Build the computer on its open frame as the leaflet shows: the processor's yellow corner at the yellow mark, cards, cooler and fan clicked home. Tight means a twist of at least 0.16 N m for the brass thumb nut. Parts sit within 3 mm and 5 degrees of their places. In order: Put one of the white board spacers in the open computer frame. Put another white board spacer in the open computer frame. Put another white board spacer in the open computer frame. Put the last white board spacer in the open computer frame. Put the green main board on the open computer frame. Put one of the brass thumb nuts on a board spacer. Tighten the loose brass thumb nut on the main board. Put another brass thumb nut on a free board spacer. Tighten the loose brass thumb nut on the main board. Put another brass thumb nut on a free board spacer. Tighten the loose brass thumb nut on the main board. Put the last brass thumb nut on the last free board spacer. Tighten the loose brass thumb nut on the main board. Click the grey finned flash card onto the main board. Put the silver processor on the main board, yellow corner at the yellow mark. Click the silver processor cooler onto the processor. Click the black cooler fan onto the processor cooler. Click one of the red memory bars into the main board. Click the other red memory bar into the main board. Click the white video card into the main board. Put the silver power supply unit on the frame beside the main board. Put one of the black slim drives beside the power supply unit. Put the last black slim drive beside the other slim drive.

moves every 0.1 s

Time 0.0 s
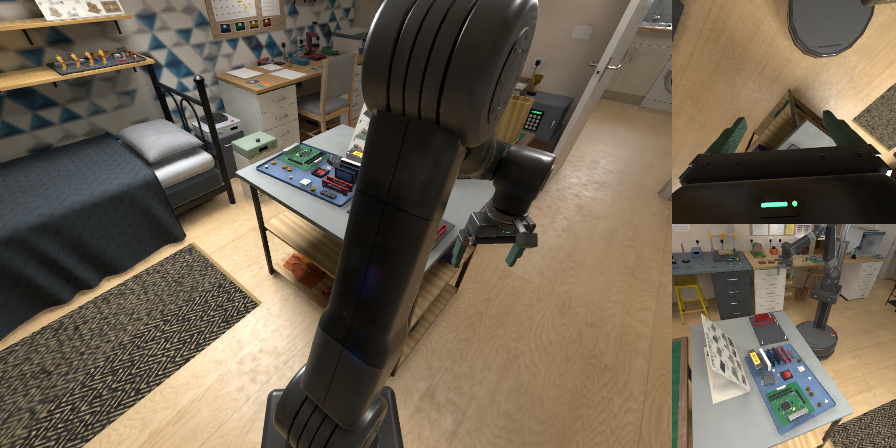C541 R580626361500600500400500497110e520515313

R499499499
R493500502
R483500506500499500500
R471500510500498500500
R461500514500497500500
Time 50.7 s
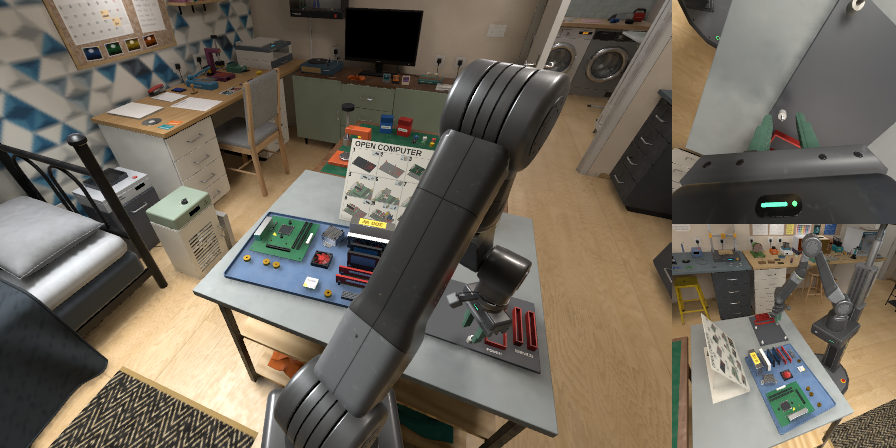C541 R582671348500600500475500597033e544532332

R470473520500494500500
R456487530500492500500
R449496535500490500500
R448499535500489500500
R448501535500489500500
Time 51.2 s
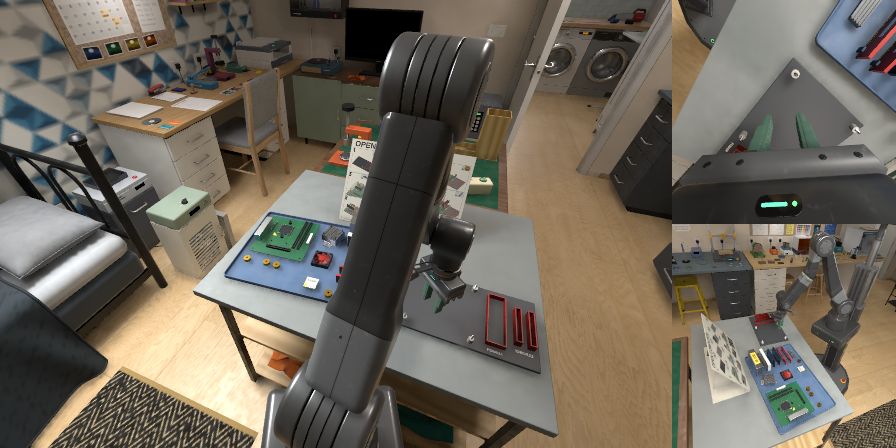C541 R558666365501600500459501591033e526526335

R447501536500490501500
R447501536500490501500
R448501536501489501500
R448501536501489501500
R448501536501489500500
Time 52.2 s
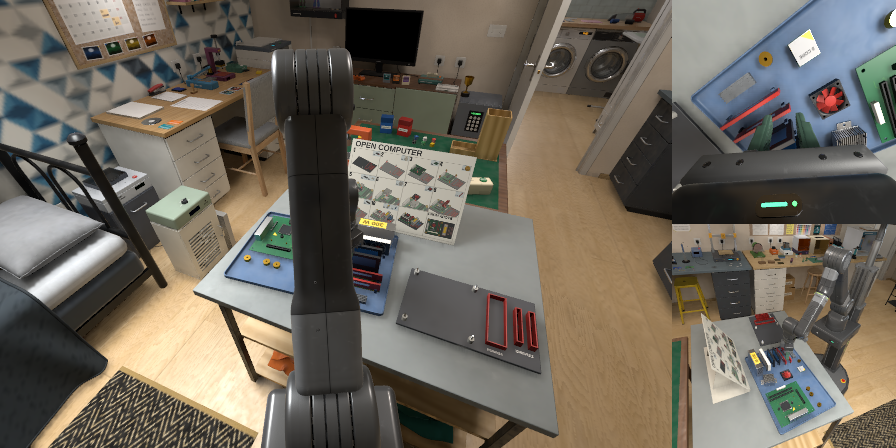C541 R502667404500600500427501568033e492532351

R448502536500490501500
R448501536501490500500
R448500535501489500500
R449500535500489501500
R449501535500490501500
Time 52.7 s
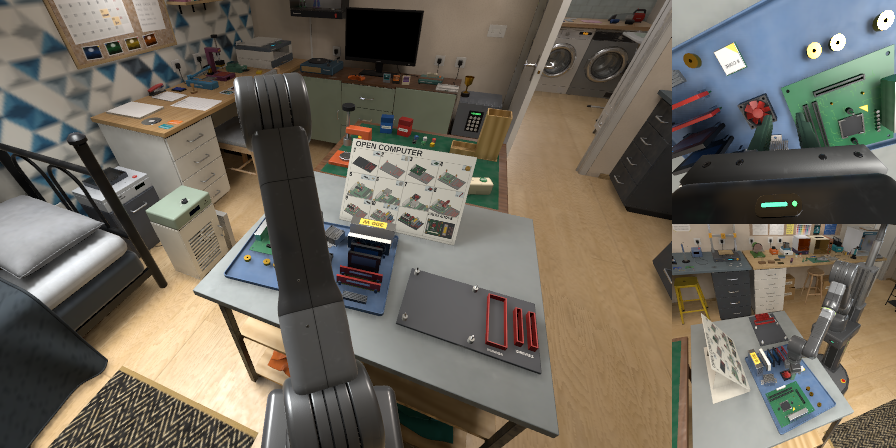C541 R473668424500600499415501552033e477541359

R449501535501490501500
R449501535501489501500
R450501535500489500500
R452500534500490500500
R457500530501491501500
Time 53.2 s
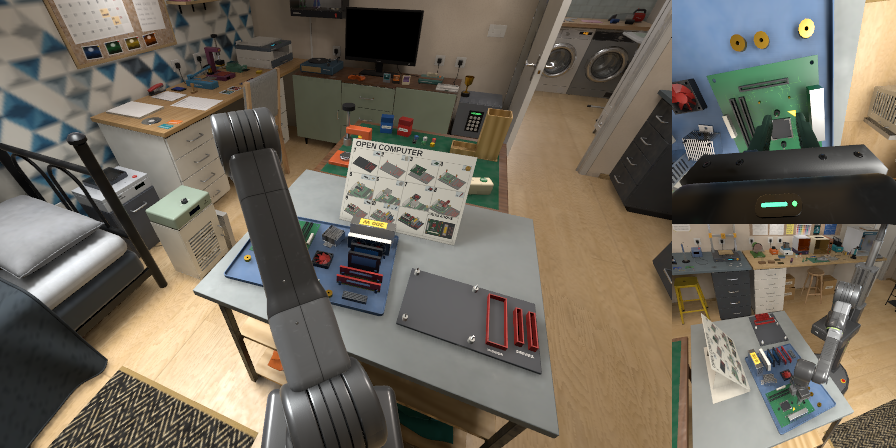C541 R446668443501600499406501534033e463557367

R463501525501493501500
R475506517500495501500
R486510509500497501500
R495507504
hold
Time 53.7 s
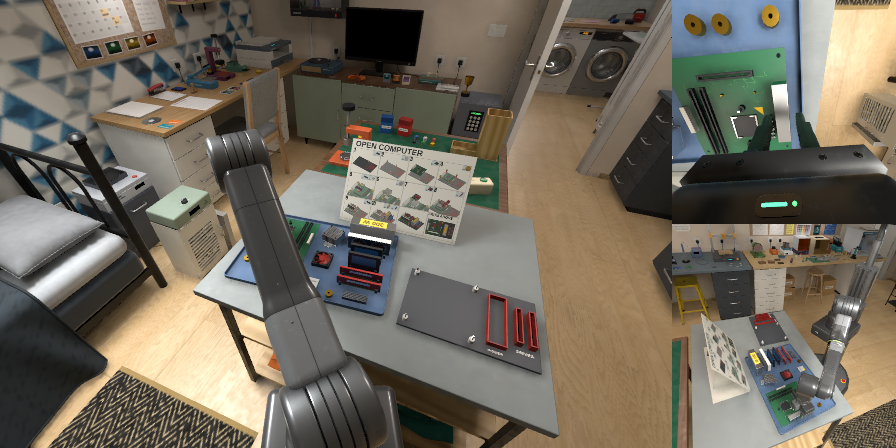C541 R436672450500600499404500528033e456568371

R501499499501500500500
hold
hold
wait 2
R502499499
R503498499
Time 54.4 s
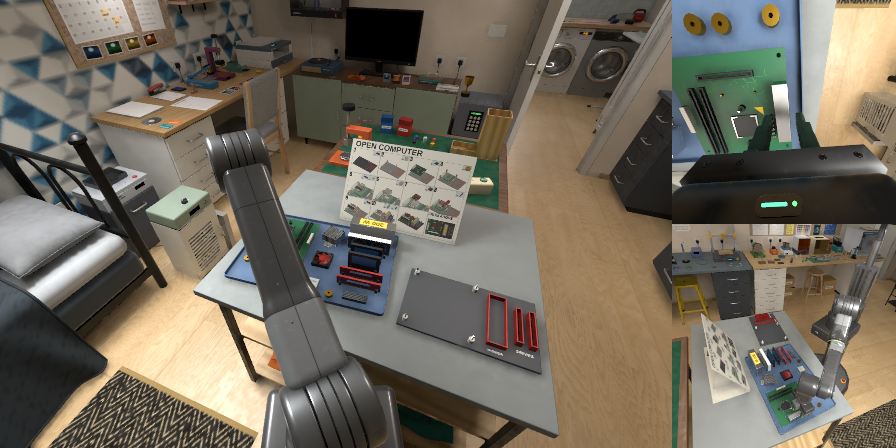C541 R436672450500600500404500528033e456568371

hold
hold
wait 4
R501509499
R502518499
R502518499
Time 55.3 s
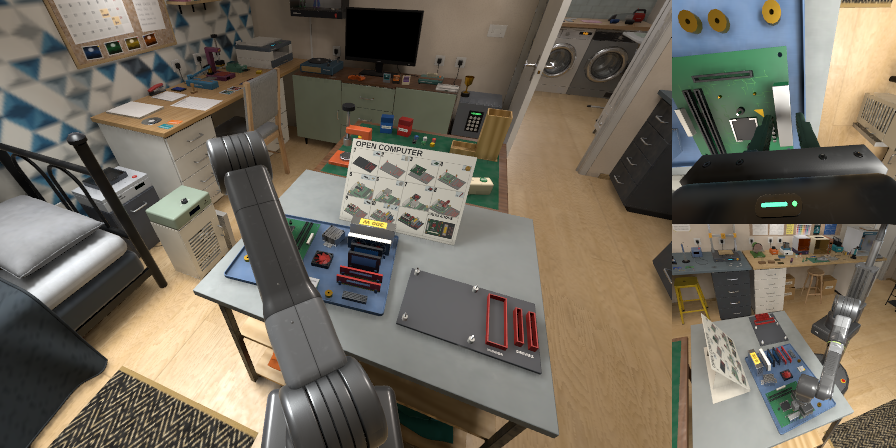C541 R436676450500600500404500528033e456570372

R501512499
R501506499
hold
hold
R501499499
R501499499500500500467
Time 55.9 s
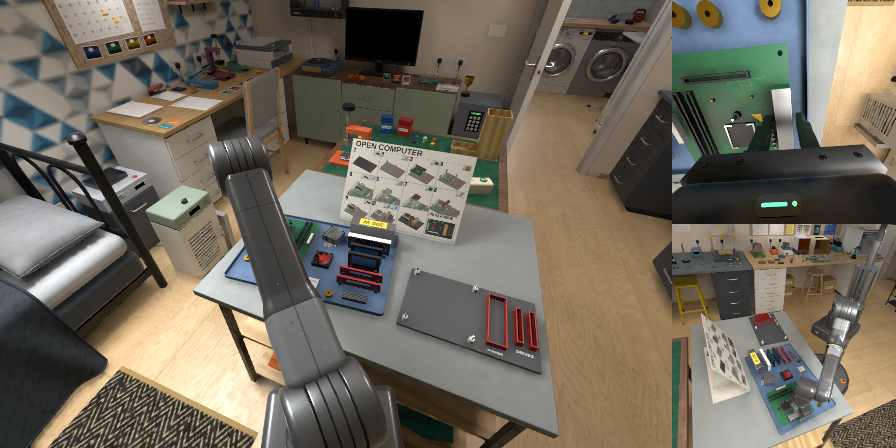C541 R437680450500600500404500528033e456572373

hold
hold
hold
hold
hold
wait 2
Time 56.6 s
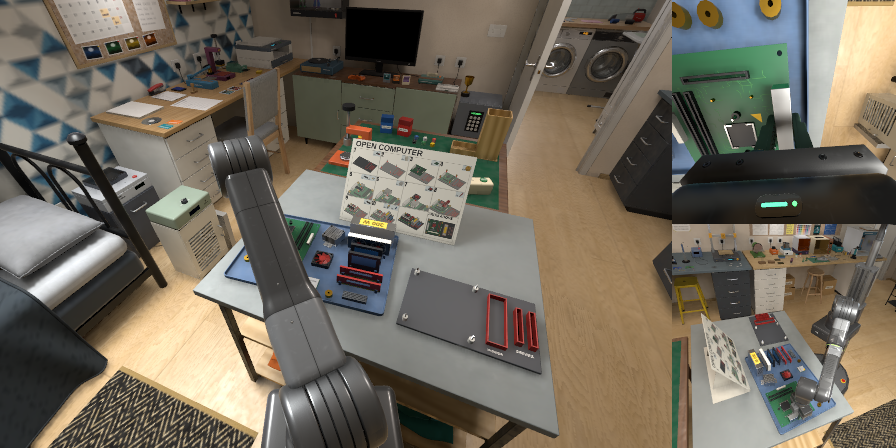C541 R437679450500600500404500528022e456572373

R501489499
R501478499
R503464499
R506457496
R518454489
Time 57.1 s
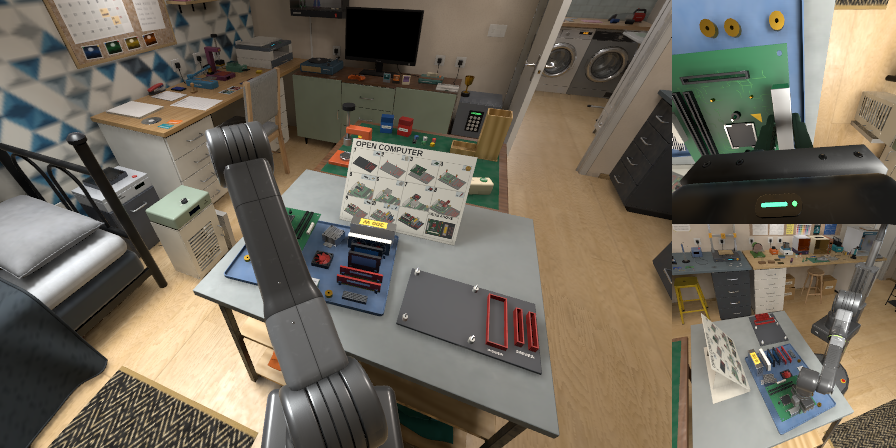C541 R438664449500600500404500528022e458564369

R532459481
R544473475500501500500
R550488471499502499500
R553497469
R554499469500501499500
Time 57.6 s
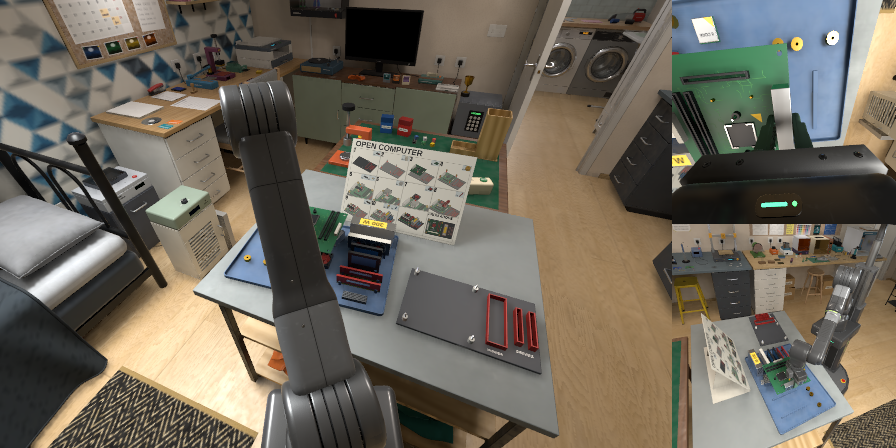C541 R460655436499600500404499530022e471544360

R554499469500502499500
R554499469
R554500469499501499500
R554500469499502499500
R553499469
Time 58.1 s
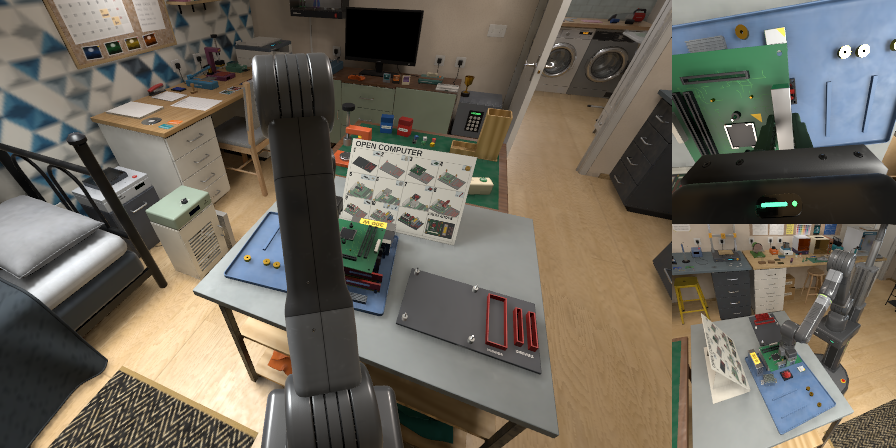C541 R492656418499600500405499533022e486534352

R553499469500501499500
R553500469500501499500
R553500469499502499500
R553500469499502499500
R554500469
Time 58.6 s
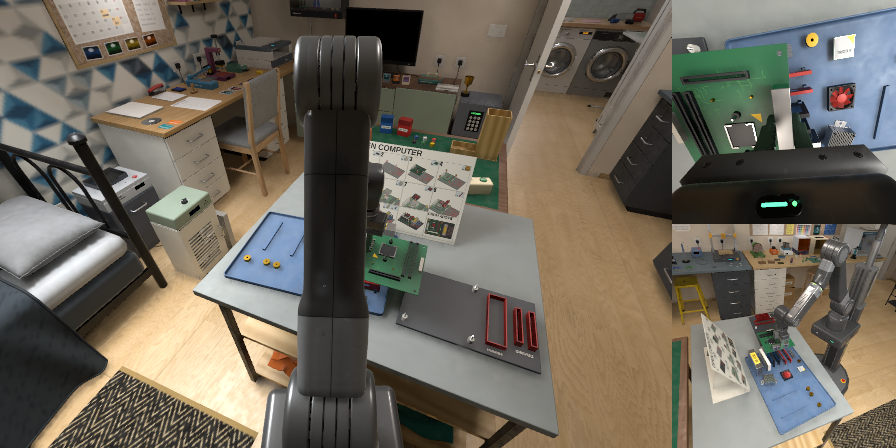C541 R521657402499600500406499535022e500528345

R554499469500501499500
R553500469500502499500
R552501470
R550503472499502499500
R540512477
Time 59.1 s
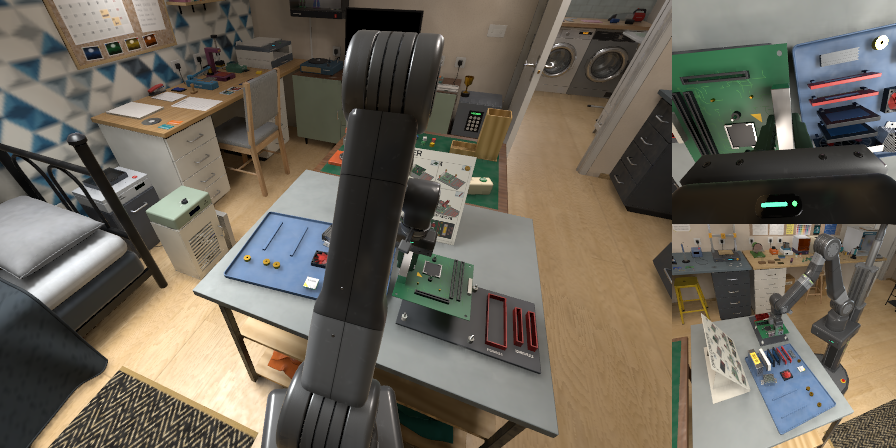C541 R549658386499600500407499538022e515526340

R527522484
R514524492
R505520496
R500511498
hold
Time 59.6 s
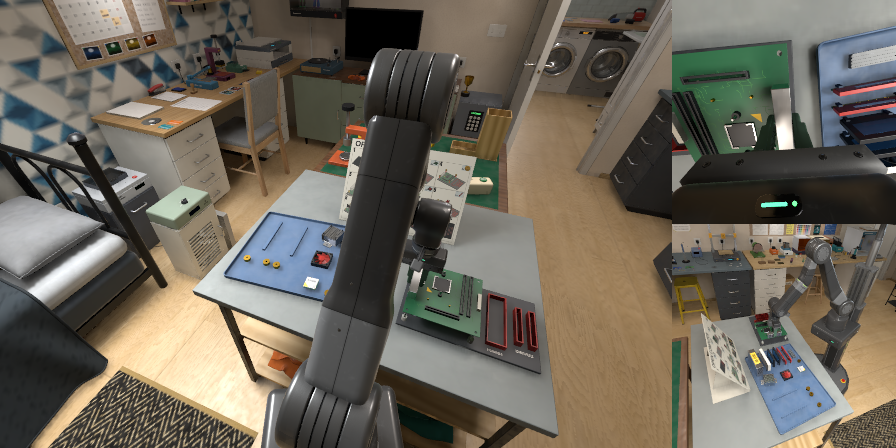C541 R555669382499600500407499538022e523531346

hold
R500498500500500499500
hold
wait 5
R498499499
hold
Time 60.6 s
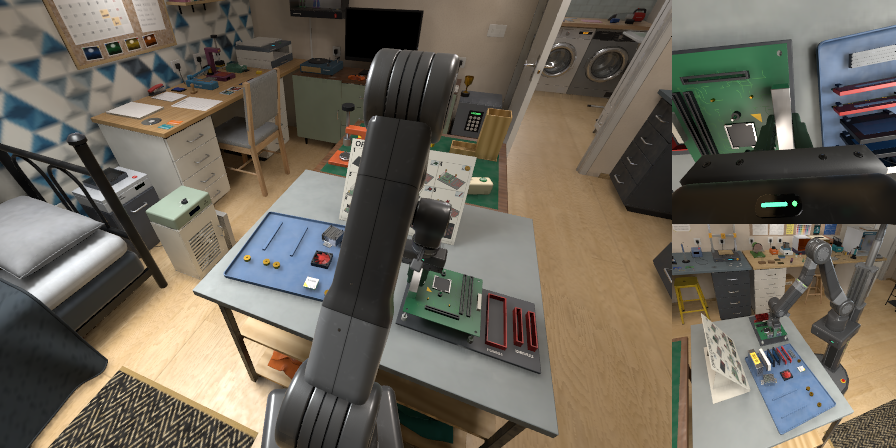C541 R554669383499600500407499538022e522531346

R498498498
R499498498500500499500
hold
hold
hold
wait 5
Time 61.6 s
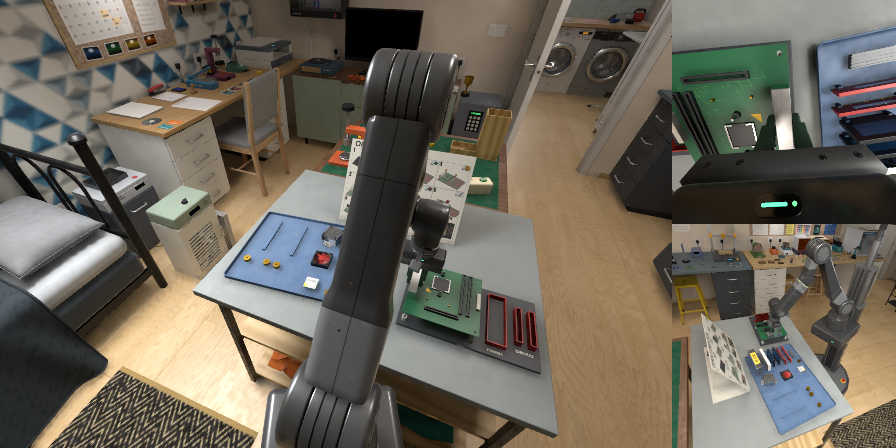C541 R554669383500600500407500538022e522531346

R499504500
R499509500499501499500
R499508500
R500504499500500499500
R500503498
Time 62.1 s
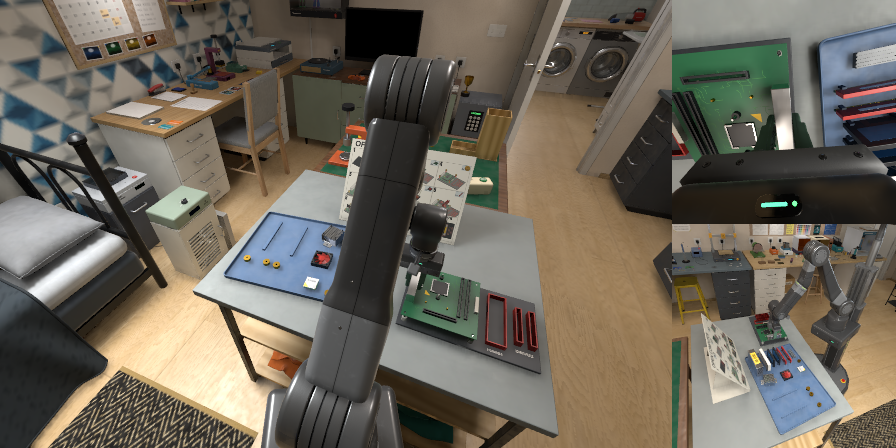C541 R554673383500600499408500538022e523534349

R499504499
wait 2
R500498499
hold
R500499499
R499502499
